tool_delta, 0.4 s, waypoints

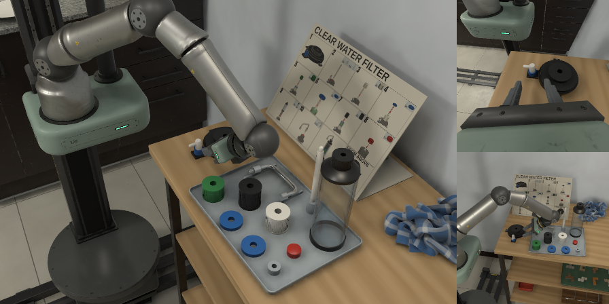R -34 826 981, -47 61 64, 77 -6 63, 46. Base. Camera 906, 0 65 76, 100 0 0

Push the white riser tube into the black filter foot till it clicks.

R489519413500452483495 B500500500
